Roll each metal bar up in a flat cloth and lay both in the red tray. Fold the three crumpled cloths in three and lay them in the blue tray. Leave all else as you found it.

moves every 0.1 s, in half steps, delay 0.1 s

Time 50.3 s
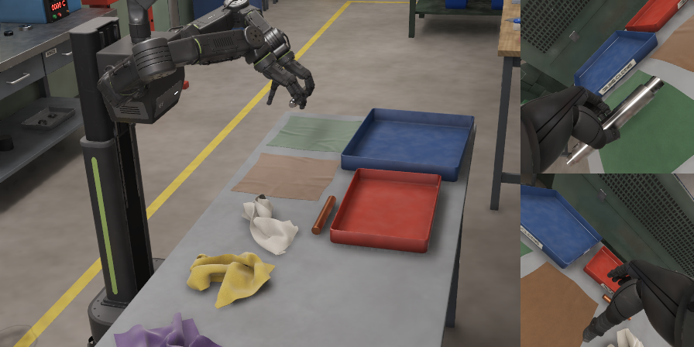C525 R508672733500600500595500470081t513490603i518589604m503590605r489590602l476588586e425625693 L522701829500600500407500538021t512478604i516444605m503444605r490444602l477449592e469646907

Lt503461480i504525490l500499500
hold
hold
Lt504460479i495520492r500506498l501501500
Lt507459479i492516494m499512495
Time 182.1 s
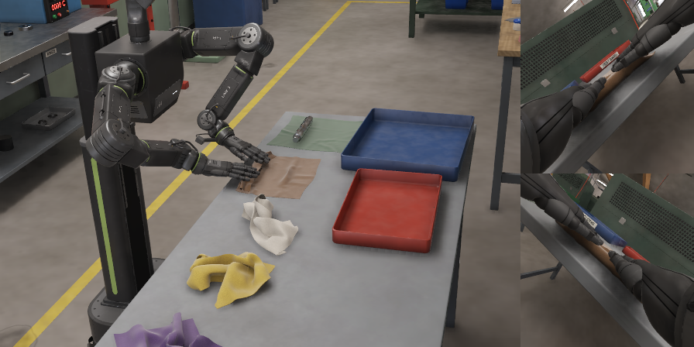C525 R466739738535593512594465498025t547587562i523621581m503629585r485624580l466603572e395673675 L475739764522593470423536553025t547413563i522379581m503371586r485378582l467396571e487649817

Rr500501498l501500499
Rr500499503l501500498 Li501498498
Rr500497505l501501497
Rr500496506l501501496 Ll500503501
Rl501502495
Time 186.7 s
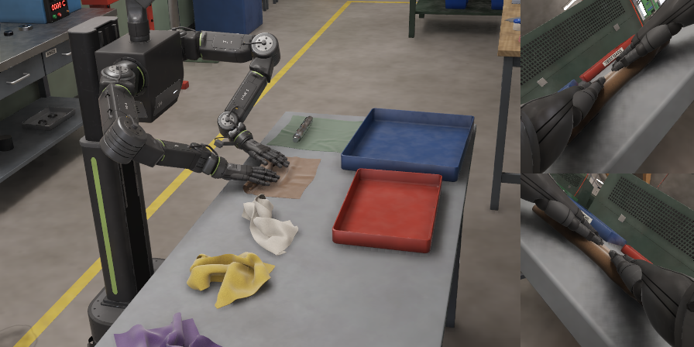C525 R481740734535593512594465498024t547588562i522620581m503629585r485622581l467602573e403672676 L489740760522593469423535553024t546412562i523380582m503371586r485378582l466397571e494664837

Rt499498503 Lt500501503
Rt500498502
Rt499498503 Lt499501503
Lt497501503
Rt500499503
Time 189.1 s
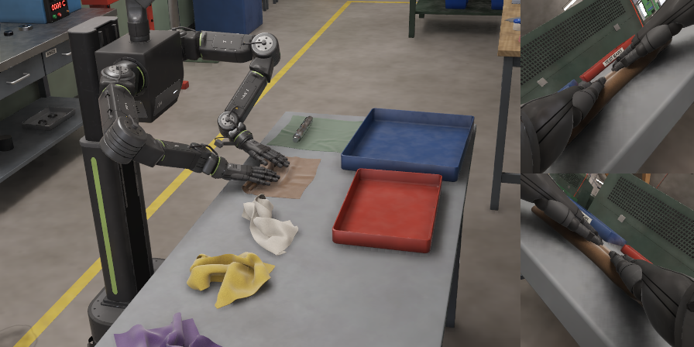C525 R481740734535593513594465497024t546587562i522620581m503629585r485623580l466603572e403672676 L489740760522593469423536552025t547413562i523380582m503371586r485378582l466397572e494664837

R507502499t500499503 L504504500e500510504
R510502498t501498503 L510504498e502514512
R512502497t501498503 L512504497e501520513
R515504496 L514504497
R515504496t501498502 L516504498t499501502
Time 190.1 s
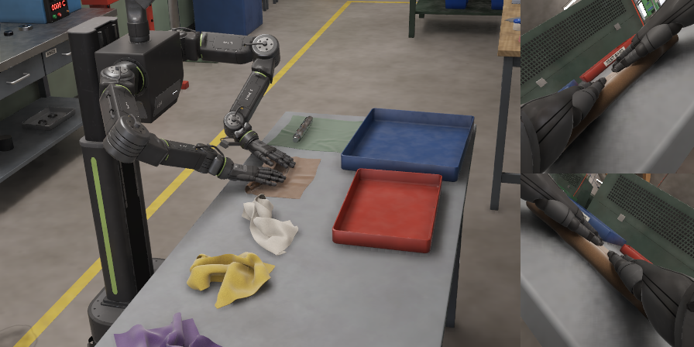C525 R485740732535593513594465497026t548586563i522620581m503629585r485623580l466603572e405672677 L494740758522593469423536553025t547413563i523380582m503371586r485378582l466397572e495666840

R517504496t499500501 L516504498t499500501
R515504496 L514502497
R514502497t497500501 L514502497
R515502496t497500501 L515502496e500512509
R517502496 L517504496e501516513
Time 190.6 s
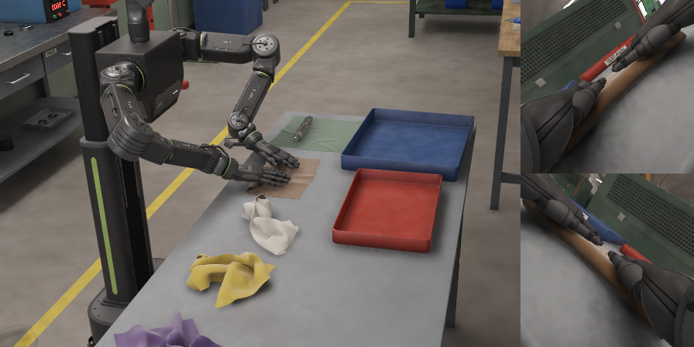C525 R489740731535593513594465498025t547587563i522620581m503629585r485623580l466603572e408671677 L497740757521593469423535553025t546413563i523380582m503371586r485378582l466397572e495665840

R517502496 L517502496e500518511
R517502496t497500501 L514502497t500501500
R515502496t496501500 L515502496t500500499
R517502496 L517502496t500500499
R517502496t499501500 L517502496
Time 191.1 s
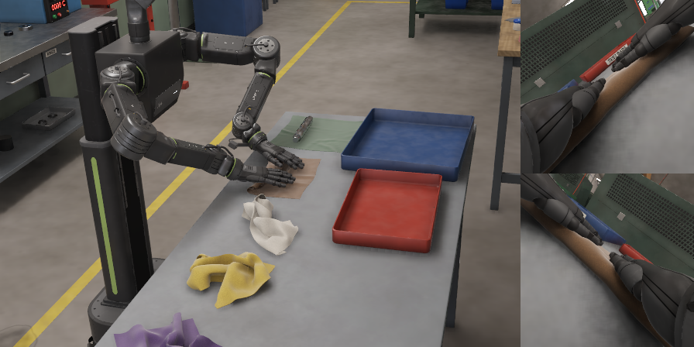C525 R492741730535593512594465498025t543587563i522620581m503629585r485623580l466603572e410671678 L501741756521593469423535553025t546413563i523380582m503371586r485378582l466397572e495668842

R517502496 L515502496
R517502496 L518504495
R518504495t498501500 L518504495
Rt499500499 L514504497t500499500
R508504497t497501499
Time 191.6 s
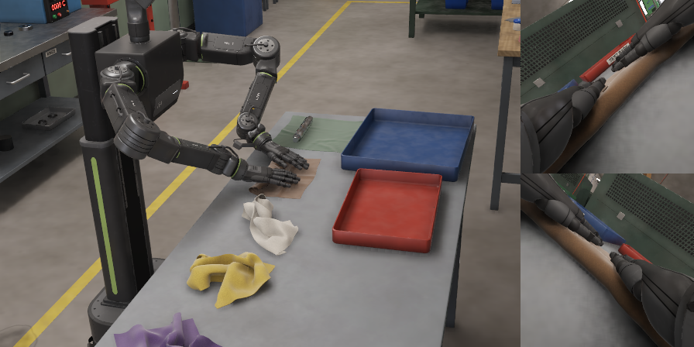C525 R496740729535593512594465498024t544588563i522620581m503629585r485623580l466603572e412671678 L504741755521593469423535553025t546413563i523380582m503371586r485378582l466397572e495668842

hold
hold
hold
hold
hold
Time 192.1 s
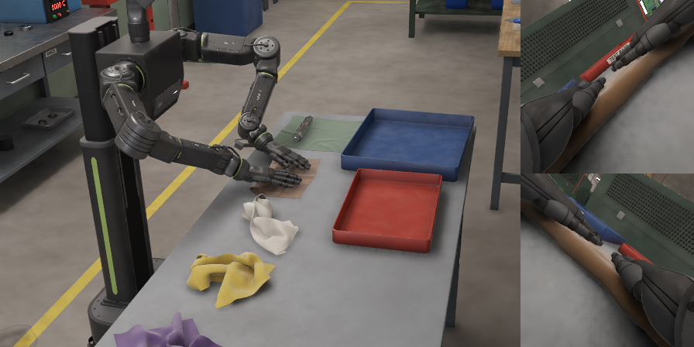C525 R496741729535593512594465498023t541589562i522620581m503629585r485623580l466603572e412670678 L505741755521593470423535553025t547413563i523380582m503371586r485378582l466397572e495668842

hold
hold
hold
Rt499500501
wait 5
Lt500500499
R499500502 L497498501
R497492503 L497490501
R497486503t500500499 L495484502
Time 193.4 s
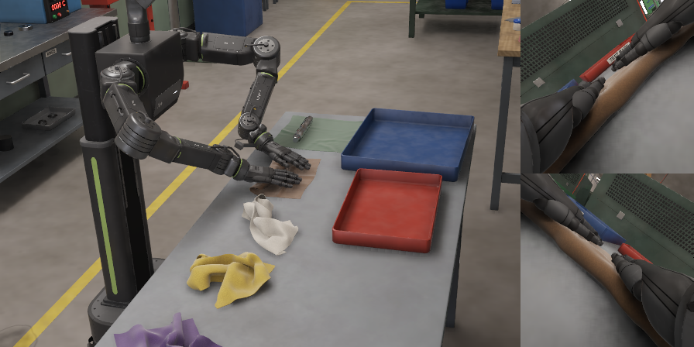C525 R496741729535593512594465498023t541589563i522620581m503629585r485623580l466603572e412670678 L505741755521593470423535553024t546412562i523380582m503371586r485378582l466397572e495668842

R494482504t501500499 L495480502t501500501e501486498
R489480506t503500500 L487480505e501486498
R479482508t504499500 L479484508e501486498
R467486512t504499500 L466488514
R452490516t503499500e474494491 L453490519
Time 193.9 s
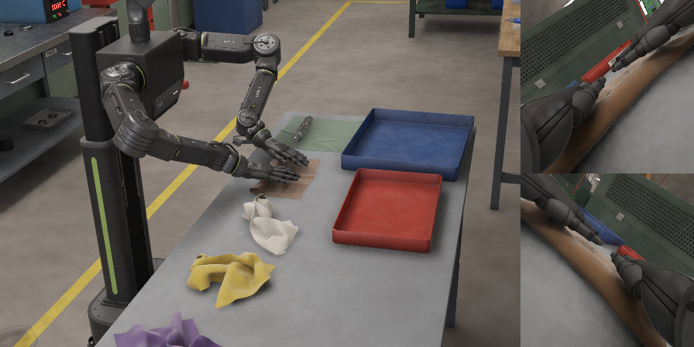C525 R495738729535593512594465498023t543589562i522620581m503629585r485623580l466603572e411669678 L503738755521593470423535553025t547413562i523380582m503371586r485378582l466397572e495665842

R440492522t503499500e471498492 L441490520
R435492524e467496490 L434492522
R438492521 L438494521
R449496517 L449496517
R464500513 L464500513
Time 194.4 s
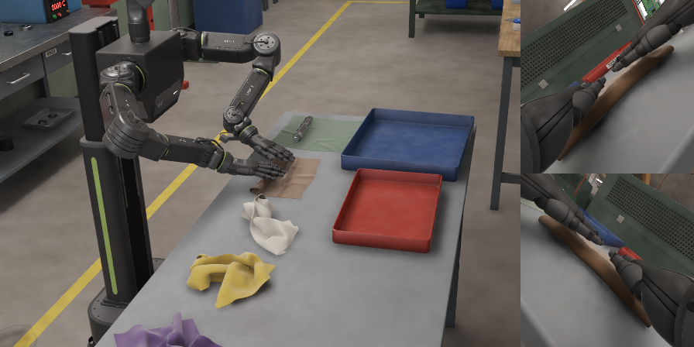C525 R484736733535593512594465498025t547587562i522620581m503629585r485623580l466603572e404669676 L492736759522593469423535553025t547413562i523380582m503371586r485378582l466397572e495666843

R478508510 L477508508
R486512507 L487514505
R492518503 L493518506e498512495
R497516503 L497516503e499506493
R502512501 L502512501
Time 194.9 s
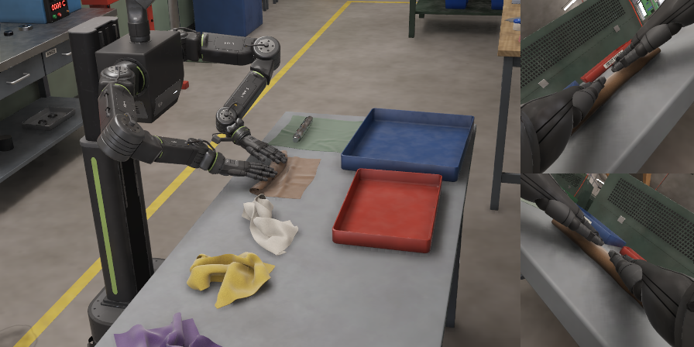C525 R479737734535593512594465498025t547587562i522620581m503629585r485623580l466603572e402670676 L487738760522593470423535553025t547413562i523380582m503371586r485378582l466397572e495668842

R506508501l500501498 L507508499
R513506499 L512506497l500501500
R519506495 L519506495
R527506494r500498502 L525506493l500501501
R532506492 L529504493
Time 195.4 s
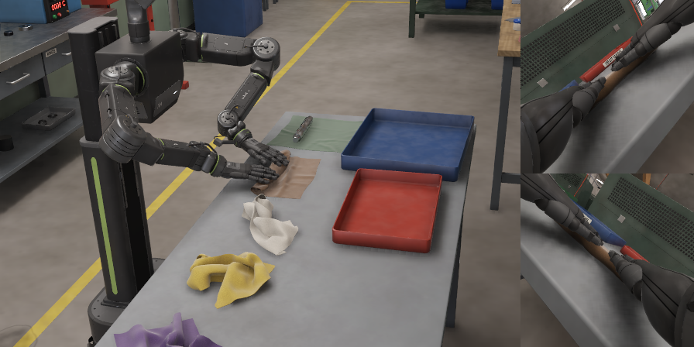C525 R481739734535593512593465498025t547587562i522620581m503629585r485624579l466603572e403671676 L489740760522593470423535553025t547413562i523380581m503371586r485378582l466397571e495669841

R534504491r500497502l500502497 L534502493
R537502490r500498502l500501498e526494505 L537500490e500492500
R537500490r500499501e528492506 L537500490e500492500
R538502488 L540502489e500494496
R538502488t499500501r500501500 L540502489t499500501e500494496
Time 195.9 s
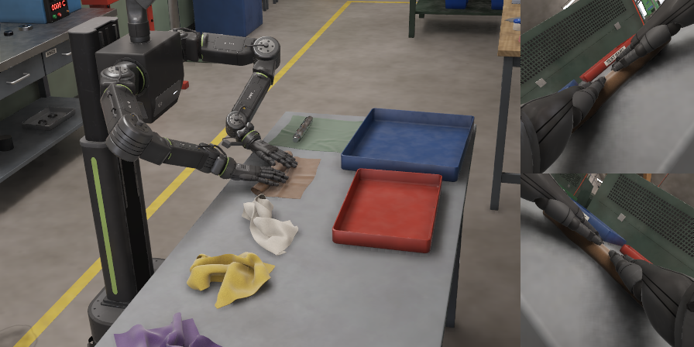C525 R488740731535593512594465498024t547587562i522620581m503629585r485621582l467602573e407671677 L496740757522593469423535553025t547412562i523380581m503371586r485378582l466397572e495668842

R538502488 L539502491
R535500489 L534502491
R532500492t499499502r500500499 L532502492t500501502
R530500491r500499500 L530502491
R529500493t499499503 L530502491t500502502
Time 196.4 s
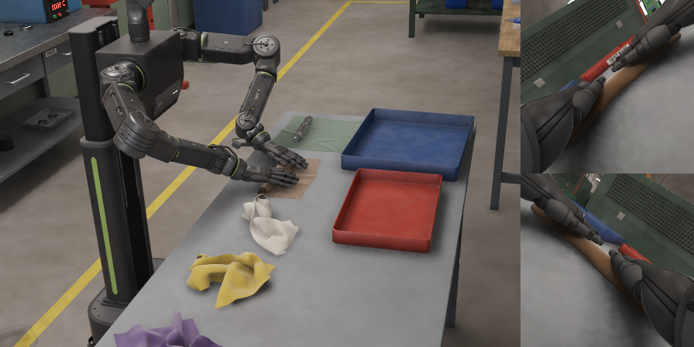C525 R495740729535593512594465498024t547588561i522620581m503629585r485622582l467602573e412670678 L504740755521593469423535553024t547412561i523380581m503371586r485378582l466397572e495667842

R527502492r500499500 L527502492t500502502
R527502492r500499500 L527502492t499501502
R526502491t498500502r500503496 L525500493e500494491
R525502493 L526500491
R525502493t500500501 L525500493
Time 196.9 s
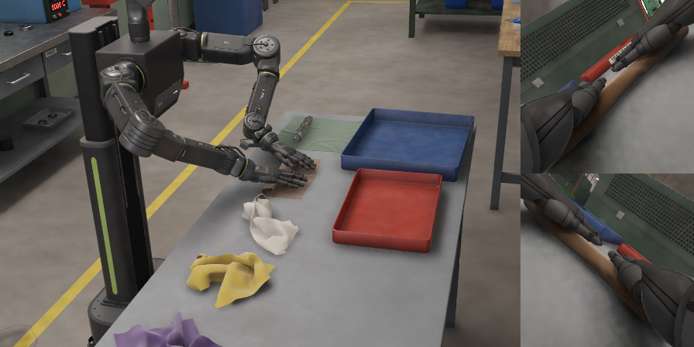C525 R501740727535593512594465498025t547587563i522620581m503629585r486617587l467602573e415670679 L510740753521593469423535553026t547413563i523380581m503371586r485378582l466397572e495667841

R525502493t499500500 L523500492
R525502493 L523500492
R523502492 L525502493t500499499
R523502492r500499500 L524502495
R522502494t498501500r499502497e520496509 L524502495t500499499
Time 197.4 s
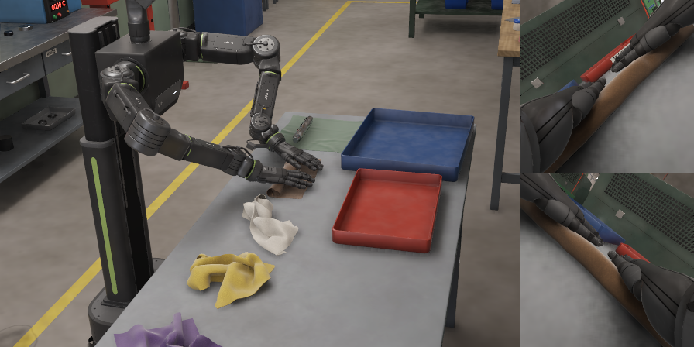C525 R506740726535593512594465498025t546587564i522620581m503629585r486619585l467602573e418670681 L515740751521593469423535553026t546413564i523380581m503371586r485378582l466397572e495666840

R522502494t501500499 L522502494
R521502496t501500499 L522502494t501500499
R520502494l500501499 L520502494
R517502496t501500499 L517500496
L510500498t499500500
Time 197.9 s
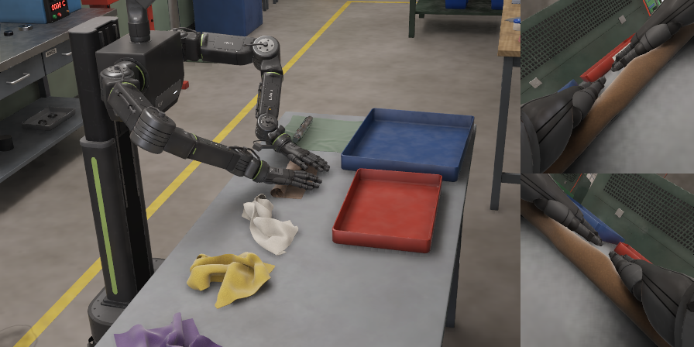C525 R511741724535593512594465498025t546587563i522620581m503629585r485619585l467603572e421669682 L520741750521593470423535553025t547413562i523380581m503371586r485378582l466397572e494667839

Rt501500500l500501498 Lt499500500
Rt501500500
hold
Rl500501499 Lt500500501
R498498499 L498498499
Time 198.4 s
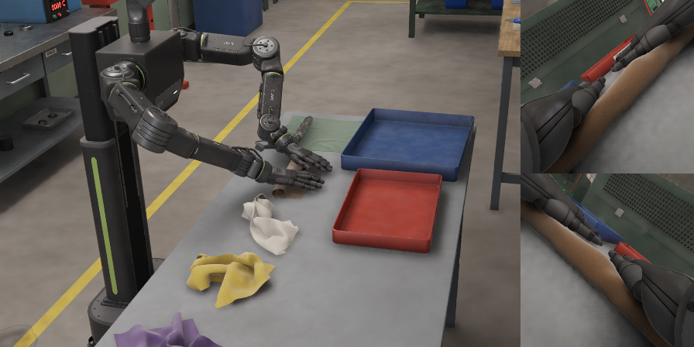C525 R512741724535593512594465498025t547587562i522620581m503629585r485619585l467603573e422669683 L521741750521593470423535553025t546413562i523380581m503371586r485378582l466397572e494667839

R492494494 L490494487e498514495
R486488487l499501498 L482488477e497520492
R478484486 L474484474e496526494
R474482491 L469482480t501500500e497520497
R468484499l500501499 L466484492e498522506
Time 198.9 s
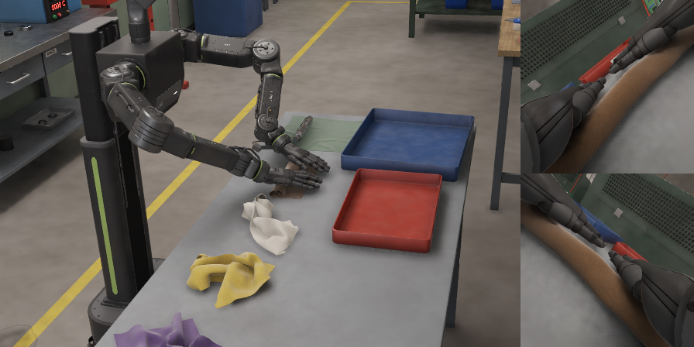C525 R510739722535593512594465498025t547587562i522620581m503629585r485619585l466603572e420668681 L518739746521593470423535553025t547413563i523380581m503371586r485378582l466397572e494669838

R461486509 L461486505e500514511
R452488516l500501499 L451488513e501510513
R444490519l500501498 L444490519t499499500e502502512
R438490521 L438492521
R438492521 L438494521
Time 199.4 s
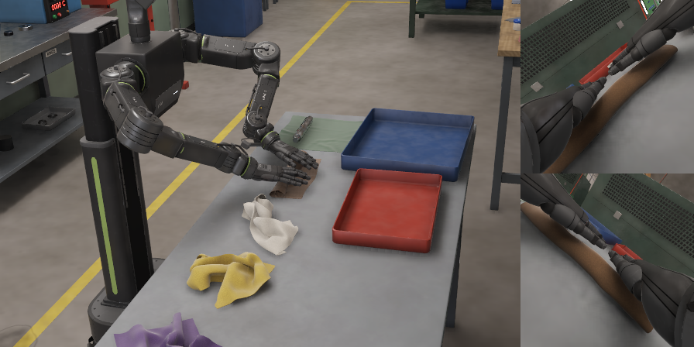C525 R501737723535593512594465497025t547587562i522620581m503629585r485619585l466603572e414667679 L509737747522593469423535553025t547413563i523380581m503371586r485378582l466397572e494672840

R448494519l500501499 L446494518
R461496516 L459496515
R474502510l500501499 L474504510
R483510508l500501498 L483510508
R489516504 L491516505
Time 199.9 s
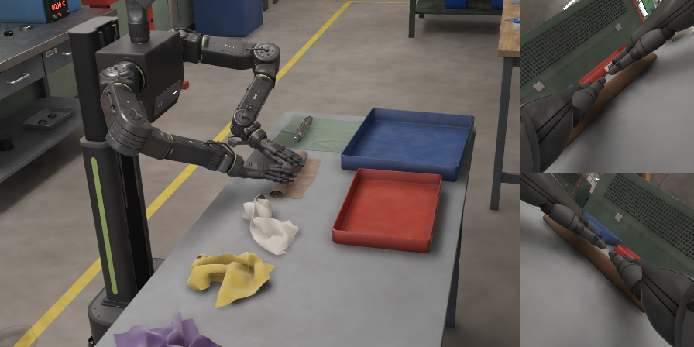C525 R492736726535593512594465498025t547587562i522620581m503629585r485619585l467604571e407667676 L500736750522593469423535553025t547413563i523380581m503371586r485378582l466397572e494673842

R494518504r500499500e507508503 L494518504
R499514502r500502497l500501499e508502501 L499514502
R504512502r501500500l500501499 L504510502
R509508500r500503496 L512506498e500498496
R517508496r501500498l499501498 L517506496e500498496
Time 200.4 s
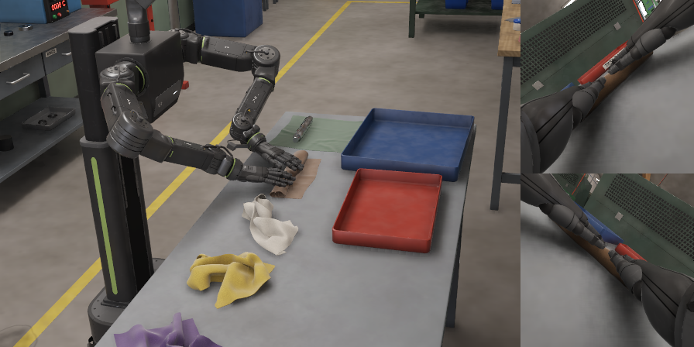C525 R492739726535593512593465498025t547587562i522620581m503629585r485620584l467604571e407669677 L500739750522593470423535553025t547413563i523380581m503371586r485378582l466396571e494675841

R524506495r501501498 L523506492e500496491
R529504493r501501497 L527506492
R532502492r500501497l500501499 L532504492
R534502491r500501496l500501499 L534504491
R537502490r500500498 L537504490l500502502
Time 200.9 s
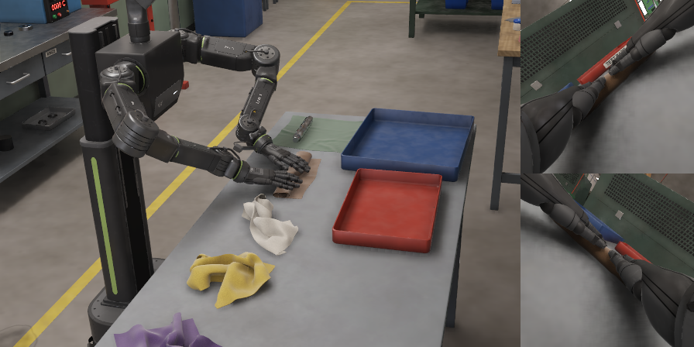C525 R497740725535593512594465498025t547587562i522620581m503629585r486620585l466603572e411669678 L505740748522593470423535553025t547413563i523380581m503371586r485378582l466396571e494674840

R538500488r499501498l500501498 L538502488
R540502489t499500501 L538504488
R538502488r500500501 L540502489e498496488
R537502490t498499502r500501500l500501499 L537502490t499501502l500499499e499494487
R533502490l500501499 L536502492
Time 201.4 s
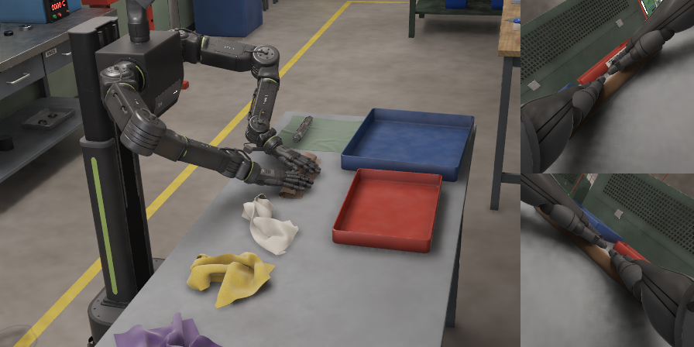C525 R505740722535593512594465498024t548588561i522620581m503629585r485621583l467603572e415669680 L513740746522593469423536553024t547412561i523380581m503371586r485378582l466398573e493675839

R531502489t498499503 L532504492t499501503
R530502491r500500499l500501498 L530502491t499501503
R530504491t498499503r500501498 L530502491t498501503
R527504492e524494510 L530504491t498501503
R526504491t498499503r500501499l500501499 L529504493
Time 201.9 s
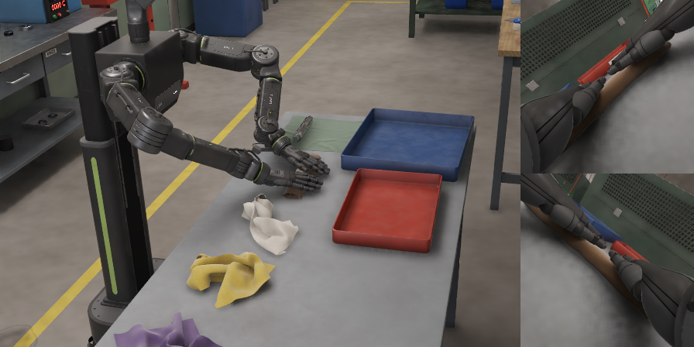C525 R512740720535593513594465498024t547588562i522620581m503629585r485621583l467603572e420669681 L519740744521593469423535553025t547412562i523380581m503371586r485378582l466397572e493674837

R525504493r500502498l500501499 L527504494
R526504491r500501498 L527504494t499501502
R525504493r500502498l499501498 L525504493
R523504492 L525504493e496498483
R523504492r500501498 L525504493t499500501
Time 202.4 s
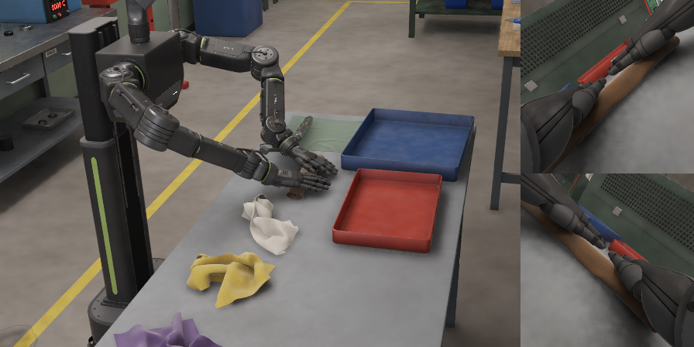C525 R517740719535593512594465498025t546587563i522620581m503629585r485621583l467604571e424668683 L525740742521593469423535553025t546413564i523380581m503371586r485378582l466397572e493674836

R523504492r500501498l500501499 L523504492
R523504492l500501499 L525504493
R522504494t499500500r500501499 L525506493t499499499
R522504494r500502498l500501498 L522504494t501500499
R522504494t500501499 L522504494
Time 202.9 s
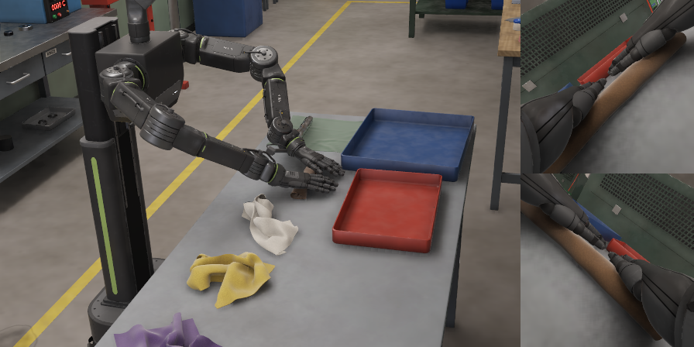C525 R522740717535593512594465498025t545587564i522620581m503629585r486621583l466604571e427668685 L530740740521593469423535553025t546413564i523380581m503371586r485378582l466397572e492673833

R519504495r500502498 L522504494t501500499
R515504496t501501499r500501498l500501499
Rl500501499 Lt500499499
Rt501500500
Rt498501500r500501499l500501498
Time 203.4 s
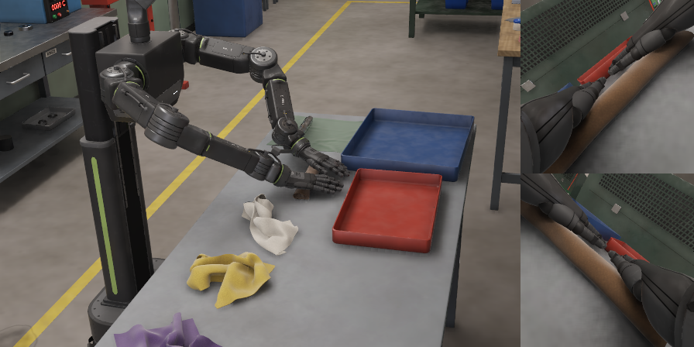C525 R525741716535593512594465498025t547587563i522620581m503629585r486621583l467604571e429668687 L533741740521593470422535553025t547413562i523380581m503371586r485378582l466397572e492674831

Rt501500500
Rt498501500 Lt501500500
R495496502r499502498l500501499 L499496502
R493480501t499500500l500501499 L497480503
R488466502 L493466506t498499500
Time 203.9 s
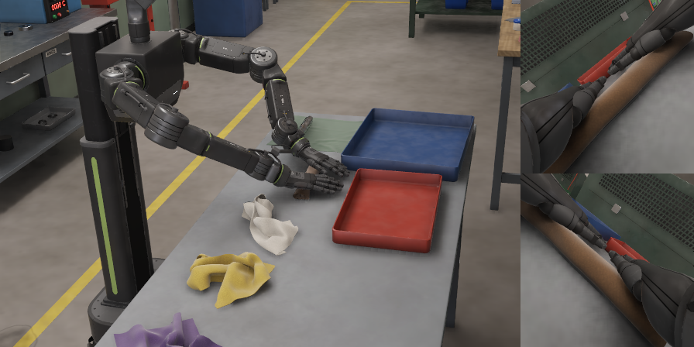C525 R525740716535593512594465498024t546588562i522620581m503629585r485622582l467603572e429668687 L533741739521593470423535553025t548413562i523380581m503371586r485378582l466397572e492674831

R486454503t501499500l499501498 L487452510t497499501e509464515
R481448509499502502500t501500500 L484448517502496501500e509454515
R477446514497506507500 L482446527507492505500e509444515
R472444519496512514500l500501499 L479446539509488508500e509438519
R466442522495514515500l500501499e502430505 L474444554513486510500t501500500
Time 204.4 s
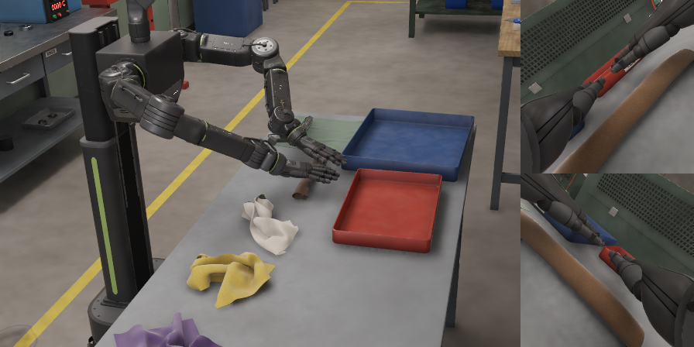C525 R522731717534594511594467496025t547587562i522620581m503629585r485622581l466603572e427661685 L531731742521594472421533551024t545412563i523380581m503371586r485378582l466397572e494667834

R459444530495516517500e490450498 L471444568515486511500
R454444537495514517500l500501499e488466497 L468444578515486511500
R450450539494514519500e485478494 L468448584514484513500
R452456540494514519500e494478499 L467454586514484513500t501500500
R452462540495514517500 L467462586514486513500
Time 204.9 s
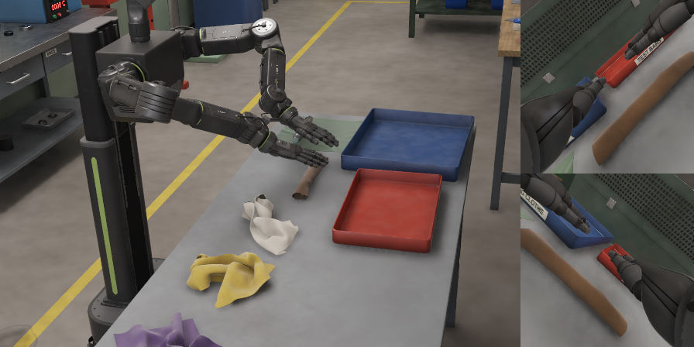C525 R514720722524597504596477486025t547587562i522620581m503629585r485622582l466604571e425650684 L525720756517597482414523545025t547413562i523380581m503371586r485378582l466397572e495653843

R454468541495512515500 L468468584513488510500t499500500
R454472541498510514500 L469472582511490509500t501500500
R455476544499510513500 L469476582509490508500t499500500
R454478546500510511500 L469478582509490508500
R456480546498510510500e515476515 L468480584509490508500e487472560
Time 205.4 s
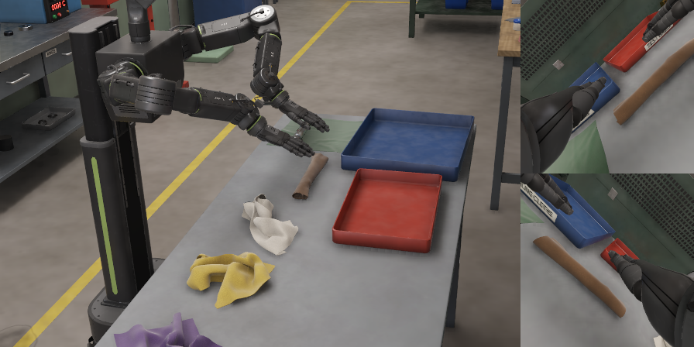C525 R504714730514599501597486479025t547587562i522620581m503629585r485622582l466604571e425646685 L518714773511599490409514539025t547413562i523380581m503371586r485378582l466397572e494645856

R455482548497508512500e518474519 L468482584509490508500e485472559
R455484548499508513500e522474520 L467486586509490510500e481476564
R454488550499508513500 L465488587509490510500
R455490553500510511500e528478525 L466490590507490509500
R461494544499508508500e527476527 L470494574508492508500
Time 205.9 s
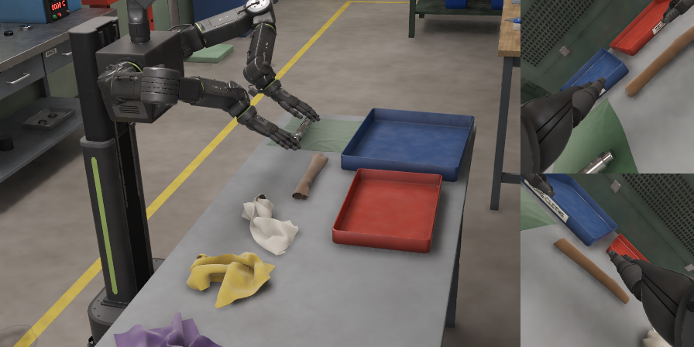C525 R495711740507600499596493473025t547587562i522620581m503629585r485622582l466604570e428641688 L511711791506600496406507533025t546413562i523380581m503371586r485378582l466397572e491640869

R475496528 L481498549
hold
hold
R498500499
hold
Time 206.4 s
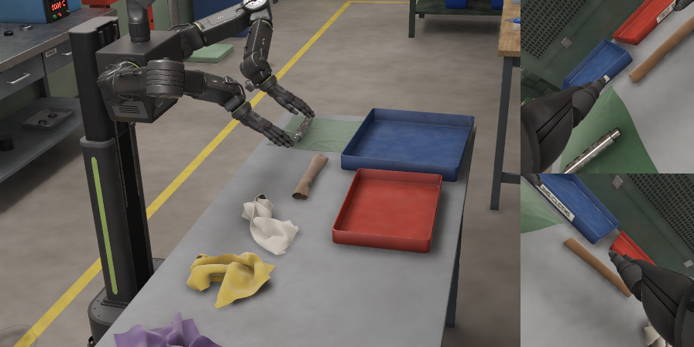C525 R491711744504600499595496470025t547587562i522620581m503629585r485622582l466604570e431638691 L508711798503600499405504531025t546413562i523380581m503371586r485378582l466397572e488639877

hold
Lt509506504i499504505m500502502
Lt520527517i497512512m500509508r501505504l501501501
Lt512553532i496520517m500521515r502512511l503502503
Lt484573539i496526518m500531516r503522516l506507509
Lt452575527m500530512r503524514l508512512
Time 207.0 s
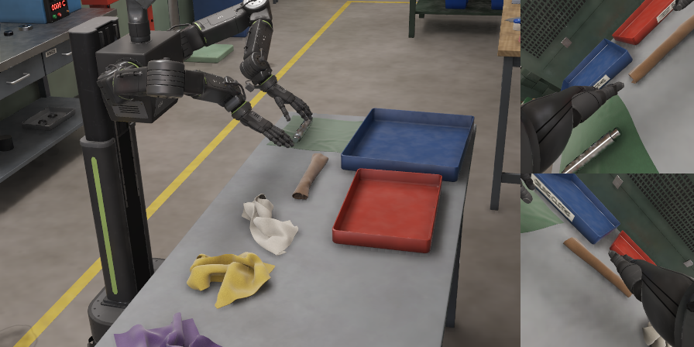C525 R491711744504600499595496470025t547587562i522620581m503629585r485622582l466604570e431638691 L508711798503600499405503531044t564446585i520394595m503385597r487386589l468398573e488639877

Lt457552512i499513506r502517509
Lt469529500r501511504l504506505
Lt488511497m500503500l502503502
Rt501500500 Lt493504499l501503502
Rt507495502i499496505m500498502 Li500497499
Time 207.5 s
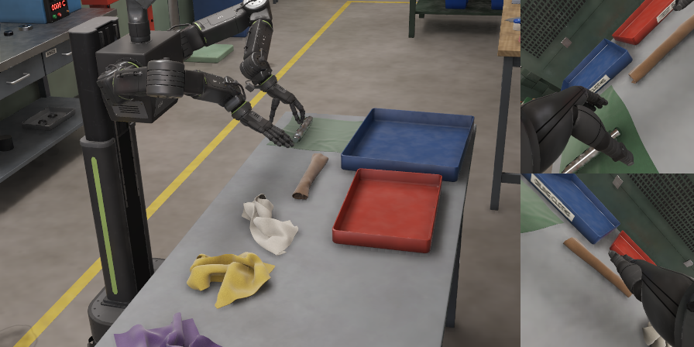C525 R491711744504600499595496470025t547587562i522620581m503629585r485622582l466604570e431638691 L508711798503600499405503531081t515510604i518414605m503410606r489409602l476410585e488639877

Rt518475515i498488513m500489510r501495505l501499501
Rt513450531i496474521m500479516r503488511l503495506
Rt488429539i496474518m500469516r504476517l506492509
Rt454426530i498483511r504476513l508487512
Rt454446514i499490504m500482505r502481508l506490509
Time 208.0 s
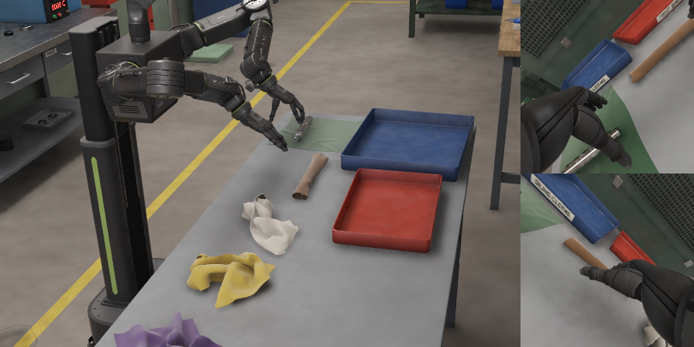C525 R491711744504600499595496470054t557533597i518595602m503603602r488605597l470599577e431638691 L508711798503600499405503531081t512510603i518412605m503411605r489409602l476412586e488639877

Rt469473502m500491502l504494505
Rt490486497r500496501l502496503
Rt494494498 B500501500
Rt495496499 B499507500
Rt496498499 B497518500
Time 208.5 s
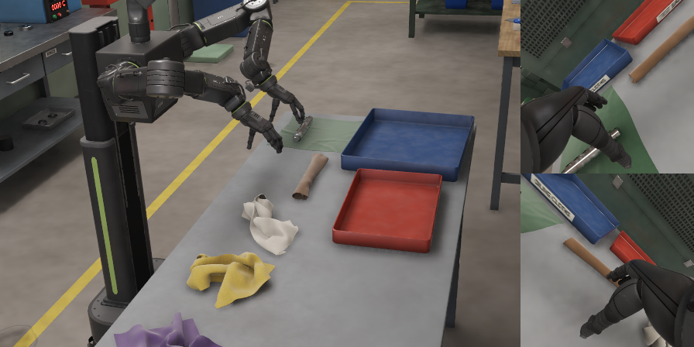C525 R491711744504600499595496470081t516491604i518586605m504590605r489590602l476589585e431638691 L508711799503600499405503531081t512510603i518412605m503411605r489409602l476412586e488639877

B495532500
Rt499500500 B493544501
B491553501
B491559501
B490562500
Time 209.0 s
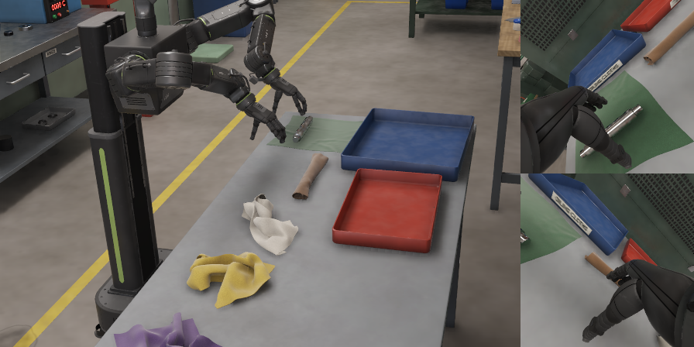C525 R494711766504600499595496470081t513490603i518585605m504590605r489590602l476588585e434638710 L512711820503600499405503530081t512510603i518412605m503411605r489409602l476412586e490639896

B490562500
B491559501
B492554501
B493545501
B494533500
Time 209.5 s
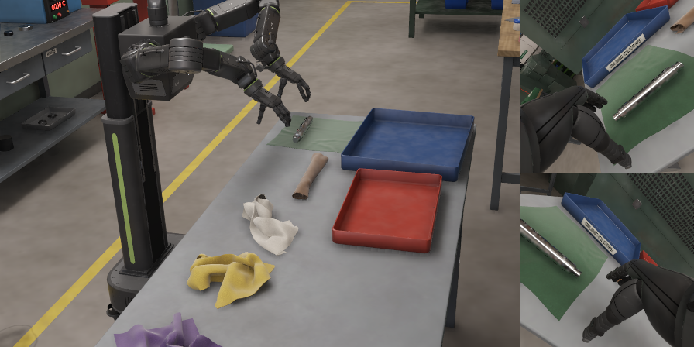C525 R499711798504600498595496470081t513490603i518585605m504590605r489590602l476588585e439638741 L516711852503600499405504530081t512510603i518412605m503411605r489409602l476412586e495639927

B497520500
hold
hold
hold
hold
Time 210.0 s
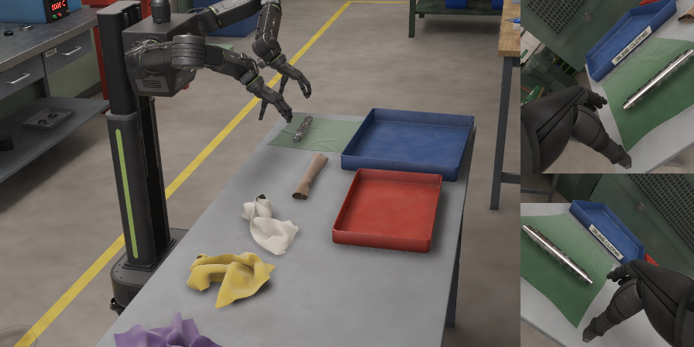C525 R500711804504600499595496470081t513490603i518585605m504590605r489590602l476588585e440638751 L517711858503600499405503530081t512510603i518412605m503411605r489409602l476412586e497639936

hold
hold
hold
hold
R498508499t500503501i500501500m500496500r500496500l500497502 L498506499t500497501i500502501m500503500r500504500l500502501
